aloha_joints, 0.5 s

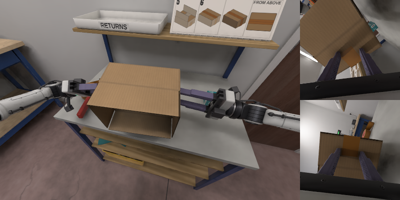R joints 79 63 -108 102 24 41 -51, 482 -97 977, 27 96 1, 14 -3 -99, 56. L joints 66 52 -87 59 3 84 -60, 519 195 977, 0 -100 9, 62 -7 -79, 56. Torso joints 323. Base. Head 3 46. Camera 151 4 1294, 70 4 -72, 5 -100 0
[1.153, 0.900, -1.517, 1.035, 0.050, 1.474, -1.044, 0.44, 1.373, 1.107, -1.885, 1.776, 0.416, 0.723, -0.898, 0.44, 0.323, 0.000, 0.000, 0.000, 0.051, 0.798]

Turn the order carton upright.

[1.074, 1.059, -1.522, 1.323, 0.184, 1.190, -0.865, 0.44, 1.388, 1.165, -1.899, 1.924, 0.529, 0.519, -0.708, 0.44, 0.323, 0.000, 0.000, 0.000, 0.051, 0.798]
